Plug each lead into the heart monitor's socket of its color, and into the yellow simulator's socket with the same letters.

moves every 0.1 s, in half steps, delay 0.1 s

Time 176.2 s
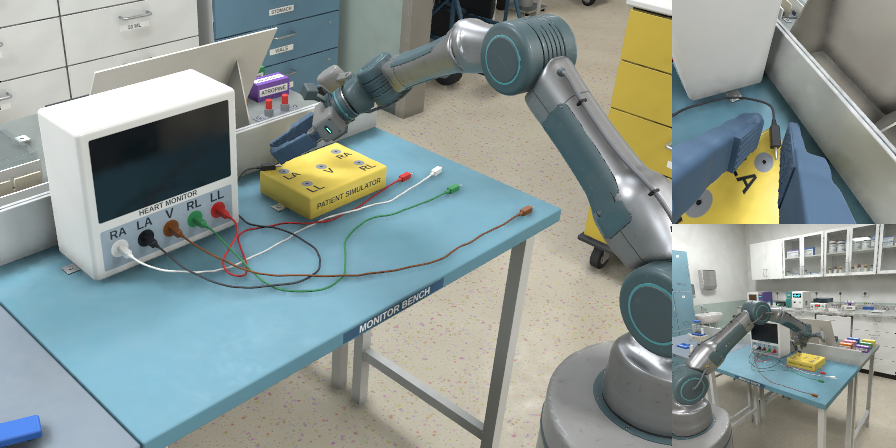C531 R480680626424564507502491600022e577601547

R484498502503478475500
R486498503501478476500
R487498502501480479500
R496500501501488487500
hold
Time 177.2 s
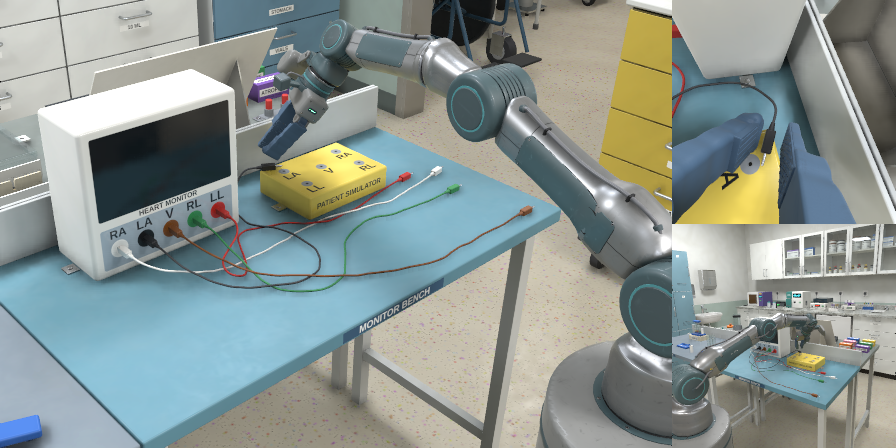C531 R475681628441580493478492597022e568622554

R500520497
R503512494
R503508497
R503504497
hold
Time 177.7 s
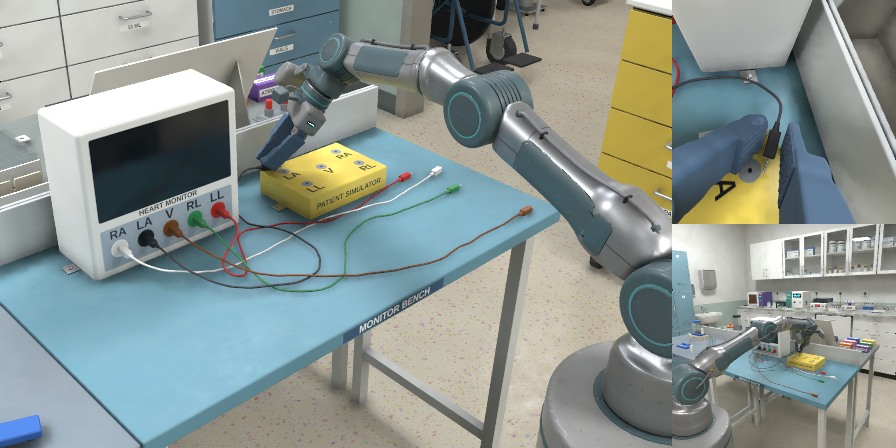C531 R474687627441580492476492597018e567625555

R503496497
hold
R503498497500500500482
hold
hold
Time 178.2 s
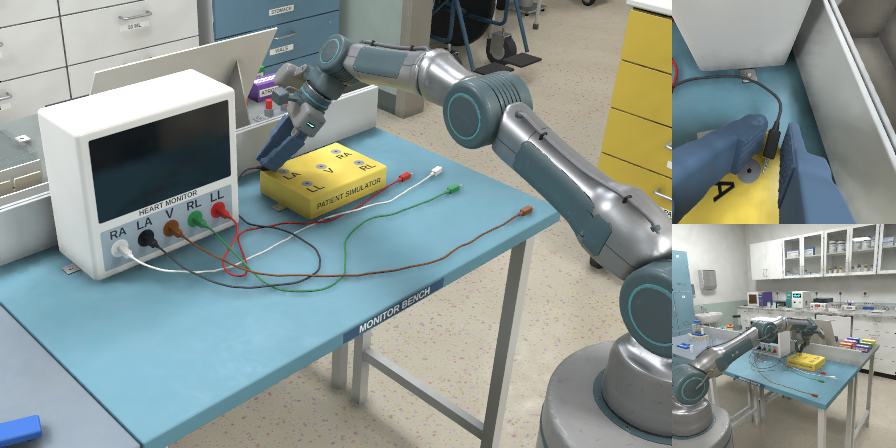C531 R474687627441580492476492597018e567625555

hold
hold
R504496499
hold
hold
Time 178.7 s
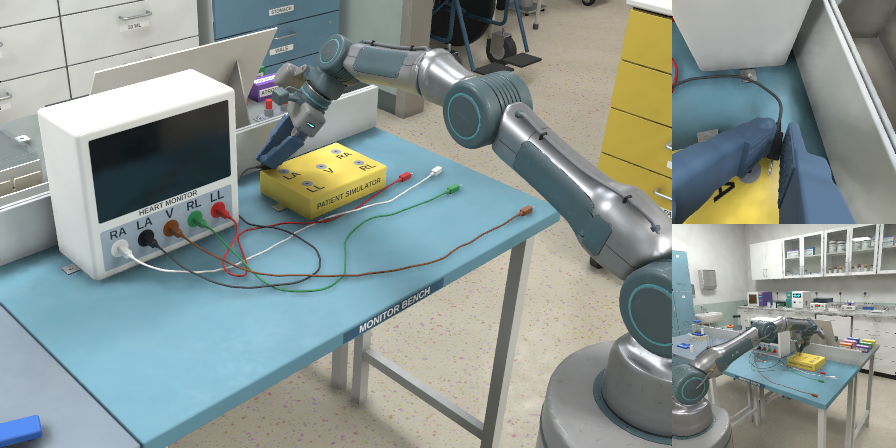C531 R474687627441580492476492597010e567625555

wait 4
R504496496
hold
hold
hold
R511482497500498500500
R525468497500494500500
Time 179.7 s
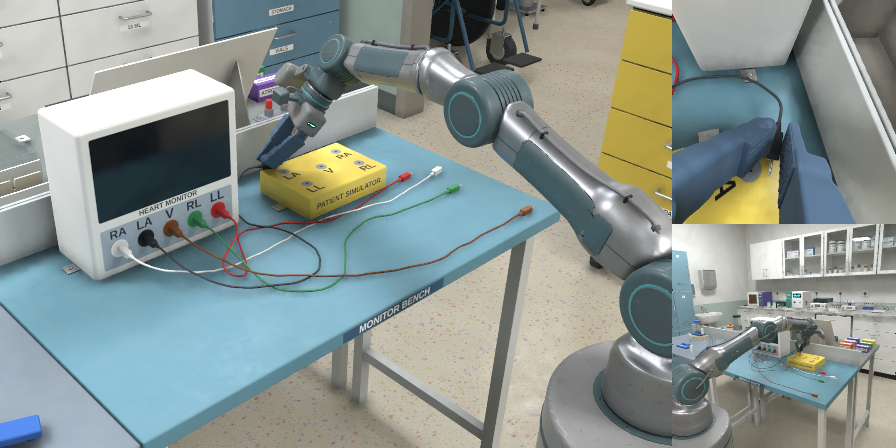C531 R474687627441580492476492597010e567625555

R551470497500488500500
R573486496500482500500
R583496498500480500500
R585496496500480500500
R583496495499480499500
